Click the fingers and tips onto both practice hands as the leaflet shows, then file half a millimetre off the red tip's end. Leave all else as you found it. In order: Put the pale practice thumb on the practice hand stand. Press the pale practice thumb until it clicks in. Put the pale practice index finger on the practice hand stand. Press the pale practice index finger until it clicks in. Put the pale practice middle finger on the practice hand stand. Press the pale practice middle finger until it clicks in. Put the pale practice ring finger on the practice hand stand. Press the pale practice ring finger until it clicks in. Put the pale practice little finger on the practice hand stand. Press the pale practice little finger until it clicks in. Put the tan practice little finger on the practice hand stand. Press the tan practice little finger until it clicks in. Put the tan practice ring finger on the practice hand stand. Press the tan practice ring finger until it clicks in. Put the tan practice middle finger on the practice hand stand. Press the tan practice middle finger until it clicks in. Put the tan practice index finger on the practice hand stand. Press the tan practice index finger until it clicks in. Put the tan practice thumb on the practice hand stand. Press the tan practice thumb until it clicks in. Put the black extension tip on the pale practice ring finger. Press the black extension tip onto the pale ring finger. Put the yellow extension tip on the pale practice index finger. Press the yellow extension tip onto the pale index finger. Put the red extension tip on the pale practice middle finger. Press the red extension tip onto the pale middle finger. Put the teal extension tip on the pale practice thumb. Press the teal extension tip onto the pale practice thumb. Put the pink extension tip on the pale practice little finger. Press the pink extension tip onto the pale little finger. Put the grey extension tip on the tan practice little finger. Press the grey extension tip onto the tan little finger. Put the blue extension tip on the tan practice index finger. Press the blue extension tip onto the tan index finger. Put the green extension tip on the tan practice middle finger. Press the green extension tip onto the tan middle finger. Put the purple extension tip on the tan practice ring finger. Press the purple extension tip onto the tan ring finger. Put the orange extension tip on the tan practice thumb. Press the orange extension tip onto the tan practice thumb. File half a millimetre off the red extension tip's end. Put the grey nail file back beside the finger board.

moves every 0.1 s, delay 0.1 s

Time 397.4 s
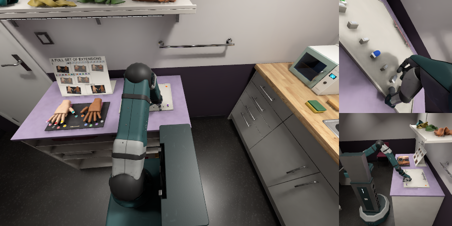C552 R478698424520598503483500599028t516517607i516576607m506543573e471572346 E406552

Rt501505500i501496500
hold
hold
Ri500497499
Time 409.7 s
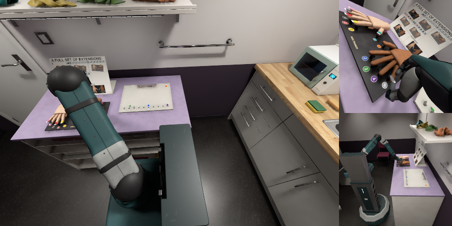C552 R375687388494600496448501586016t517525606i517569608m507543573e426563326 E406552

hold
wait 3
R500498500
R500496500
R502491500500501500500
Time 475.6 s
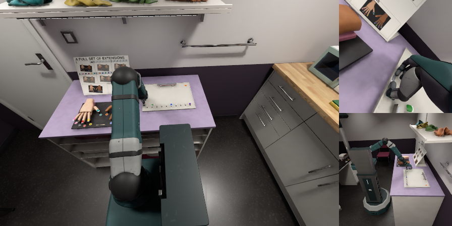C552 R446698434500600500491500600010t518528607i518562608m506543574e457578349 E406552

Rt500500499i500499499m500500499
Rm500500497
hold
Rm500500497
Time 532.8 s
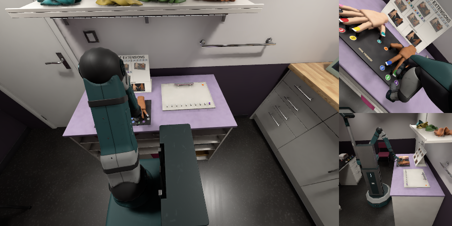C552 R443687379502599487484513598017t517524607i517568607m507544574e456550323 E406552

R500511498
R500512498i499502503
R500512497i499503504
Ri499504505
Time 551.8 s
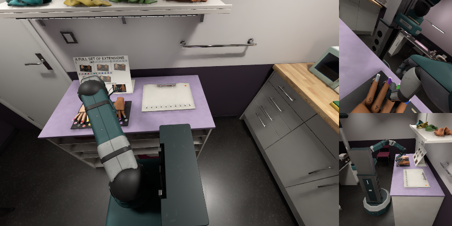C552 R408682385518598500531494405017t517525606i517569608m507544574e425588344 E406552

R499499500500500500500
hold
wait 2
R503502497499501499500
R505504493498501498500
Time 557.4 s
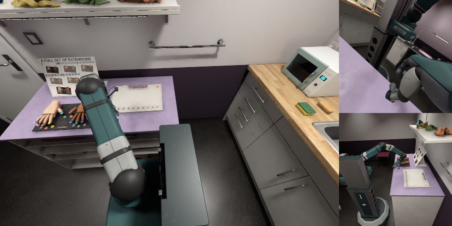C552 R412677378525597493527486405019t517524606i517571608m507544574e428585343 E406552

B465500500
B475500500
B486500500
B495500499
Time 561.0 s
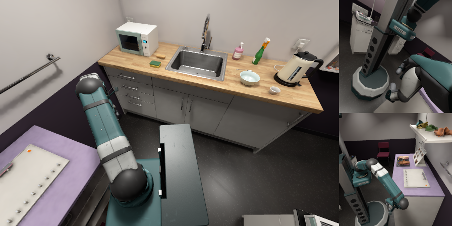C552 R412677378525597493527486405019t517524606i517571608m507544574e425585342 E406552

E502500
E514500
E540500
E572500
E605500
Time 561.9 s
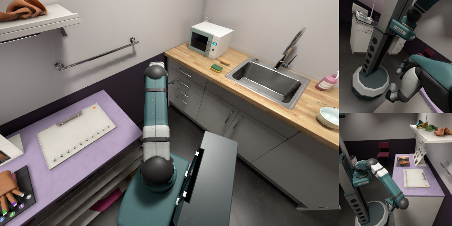C552 R501677401518597481472486405019t517524606i517571608m507544574e493585364 E438552

E609500
E576500
hold
hold
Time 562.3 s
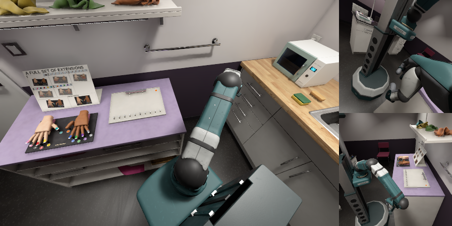C552 R581677378506597474430486430019t517524606i517571608m507544574e557585349 E467552

hold
hold
hold
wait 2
R496500505500503494500
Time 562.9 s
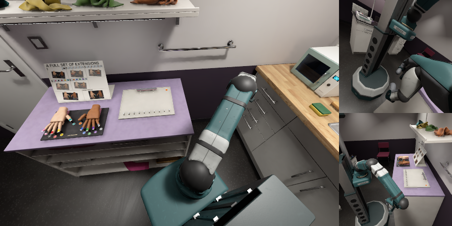C552 R590677373504597474426486435019t517524606i517571608m507544574e564585345 E471552

R491499512501507487500
R483499521503513477500
R477499528505519471500
R474498533508525469500
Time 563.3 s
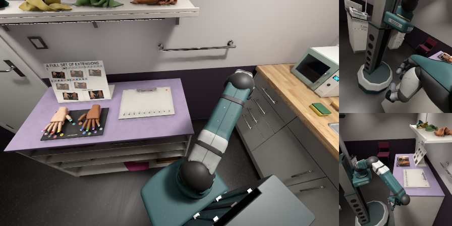C552 R587677378520594474418502443019t517524606i517571608m507544574e559581346 E471552

R473497535512529470500
R474497535515532473500
R475497535517535477500
R475497535520537481500
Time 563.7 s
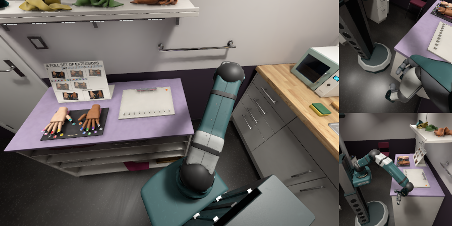C552 R576676393549583473413547484019t517524606i517571608m507544574e547572346 E471552

R475497535522538486500
R474497535523538490500
R470498535523537495500
R462500535521531499500
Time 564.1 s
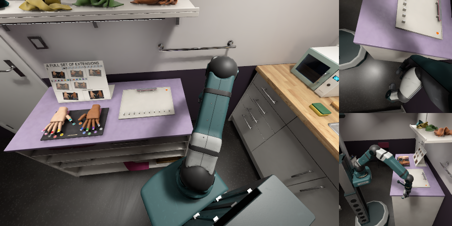C552 R564675408550580468434560545019t517524606i517571608m507544574e538566345 E471552

R454503534519524502500
R446506533517516504500
R440508533515512505500
R437509533514510506500
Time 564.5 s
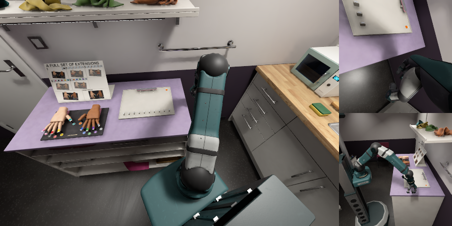C552 R545676423538589475457541581019t517524606i517571608m507544574e530564345 E471552

R436508534513509508500
R436509533513509509500
R436509533513510511500
R439510533512509511500
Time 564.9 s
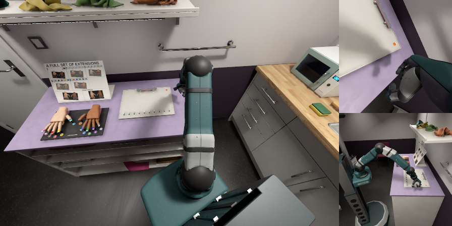C552 R519680438525596487467521592019t517524606i517571608m507544574e519568349 E471552

R444511534510508511500
R454514536507506509500
R466517537505503506500
R478519537
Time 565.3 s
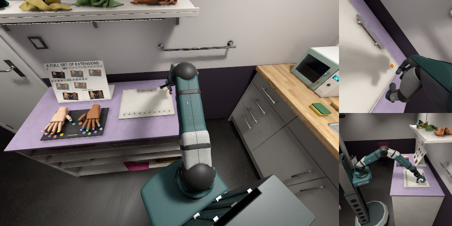C552 R495684453509600499477503597019t517524606i517571608m507544574e510579356 E471552

R486518535
R492515527
R496510518
R498505509
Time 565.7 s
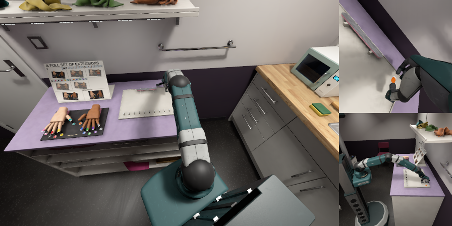C552 R488691467506600500477501597019t517524606i517571608m507544574e507597362 E471552

R500502503501500500500
hold
hold
R500500500
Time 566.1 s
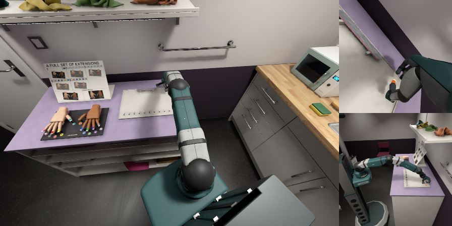C552 R488693470506600501477500597019t517524606i517571608m507544574e507601363 E471552

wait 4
R500500501
hold
hold
hold
R502499500
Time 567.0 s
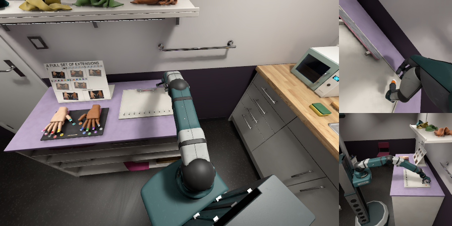C552 R487693470506600501477500597019t517524606i517571608m507544574e507602363 E471552

R505499501500500499500
R510500502
R513500502501500499500
R511499501501500499500
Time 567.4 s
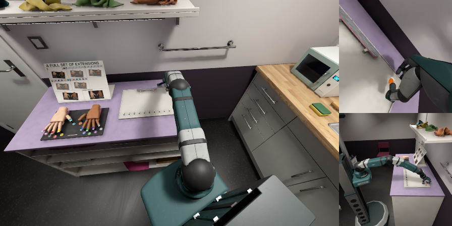C552 R491693471507600502477500597019t517524606i517571608m507544574e508601364 E471552

R507499501500499499500
R504500501
R502501500500500500500
hold
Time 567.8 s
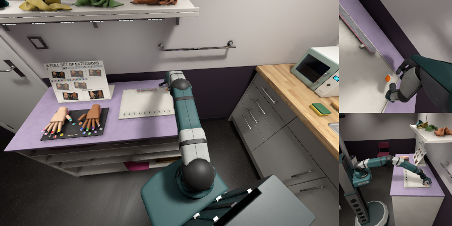C552 R493692471508600502476500597019t517524606i517571608m507544574e509601364 E471552

hold
hold
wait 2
R498503501500501501500
R496507502499503503500
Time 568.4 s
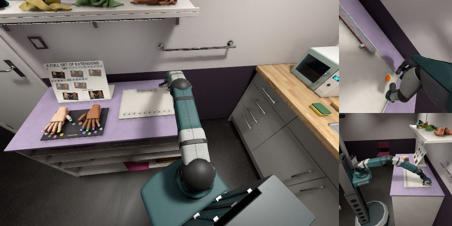C552 R493693471508600502477500597019t517524606i517571608m507544574e509601364 E471552

R495511502499504503500
R496512502500504503500
R497510500
R499506500500501501500
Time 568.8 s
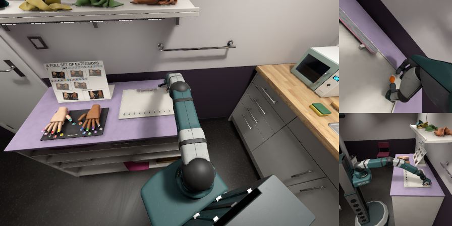C552 R491697472504600501482500598019t517524606i517571608m507544574e509606364 E471552

hold
R500501500
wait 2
Rt500505500i500495500
hold
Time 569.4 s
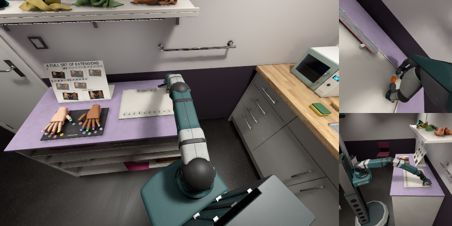C552 R491698472503600501483500598019t517524606i517570607m507544574e509607365 E471552

hold
Ri500496501
Ri500496501
R500501500t501502500i501496501
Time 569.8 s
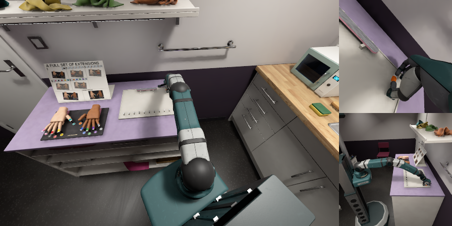C552 R491698472503600501483500598010t517529606i518563608m507544574e509607365 E471552

Rt501503500i501495500m499500500
Rt500500499i500499499
Rm500500498
Rt500501499m500500497
Rt500501500m500500497
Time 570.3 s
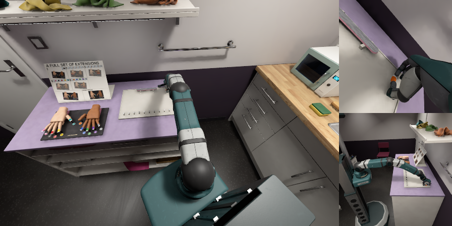C552 R491698472503600501483500598010t517528606i518562607m506544574e509607365 E471552

Rm500500497
hold
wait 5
R500499500
R500495500
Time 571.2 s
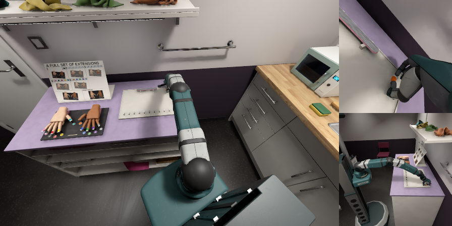C552 R491698472503600501483500598010t517529606i518563607m506544569e508607365 E471552

R499488500i500498500
R496482497500499500500t500501499
R485476491500497500500
R473472484500495500500
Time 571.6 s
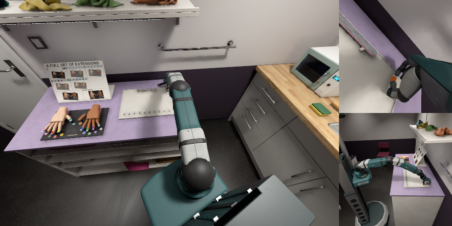C552 R490694471503600501482500598009t517529606i518563608m506544569e508603364 E471552

R460469476500493500500
R450470469499492500500
R443478466499491500500
R439487465499490500500
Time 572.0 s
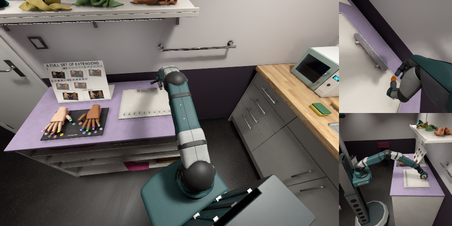C552 R474681461503600501473500596009t517529606i518563608m506544569e502587358 E471552

R437494463499489500500
R436498462500489500500
R436500461500488500500
R435500462500488500500
